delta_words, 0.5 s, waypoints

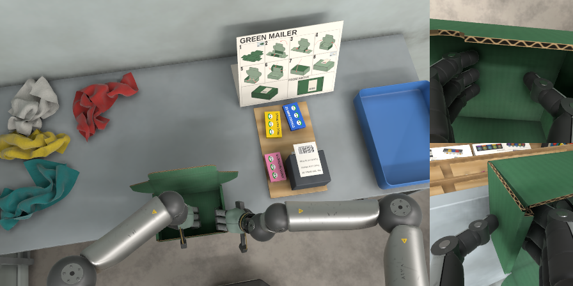R 39 1261 171, -41 87 26, -90 -35 -25, 7, tips 0 -12 142, 23 14 145, 0 13 145, -23 13 145. L -104 1282 153, 1 100 0, -99 1 -14, 52, tips 0 36 145, 23 -34 147, 0 -34 147, -23 -34 147. Base. Camera 1302, 0 95 32, 100 0 0

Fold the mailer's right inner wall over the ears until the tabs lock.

R left 1 up 6 away 1 tipaway 0 close 7t500523488i500487495m500488495r500487496 L left 2 down 12 near 3 tipleft 1 close 3t500496501i500504500m500499500r500503500 B500500500
